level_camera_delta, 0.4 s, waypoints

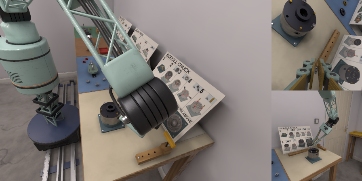R 66 447 382, 8 80 60, 58 -52 62, 8. Base. Camera 1419, 6 62 78, 100 -9 0

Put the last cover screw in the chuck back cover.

R461486495535541509492 B500500500
